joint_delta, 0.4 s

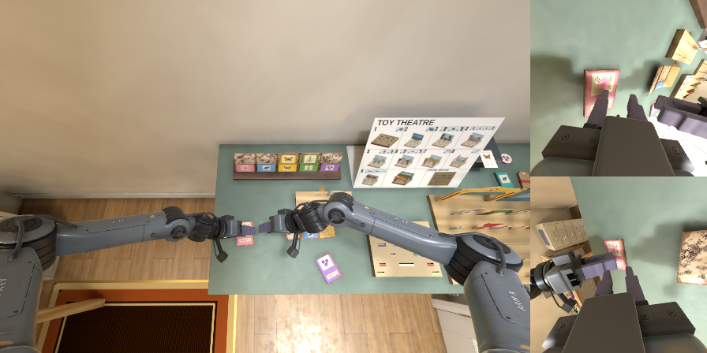R joints 38 37 -81 99 -40 -12 123, 334 -3 90, -3 63 -78, 4 -77 -63, 26. L joints 52 41 -112 96 -14 -4 131, 331 64 40, 4 -63 -77, 5 -77 63, 36. Torso joints 742. Base. Head 0 69. Camera 216 0 890, 36 0 -93, 0 -100 0

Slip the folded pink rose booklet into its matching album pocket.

R519607497609478420537500 L566466492539369388597544 B500500500
